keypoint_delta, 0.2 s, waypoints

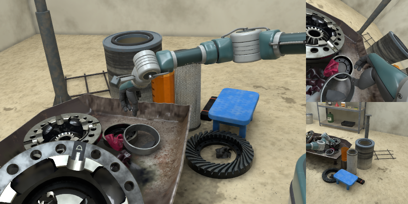R -111 535 927, 1 100 1, -58 0 81, 29, tips 15 25 125, 23 69 126, 6 69 125, -10 40 67, -22 39 60. Camera 825, -3 48 88, 100 6 0

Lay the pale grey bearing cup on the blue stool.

R497519504502500497497500505t500500500i500500500m500500500r500500499l500500500
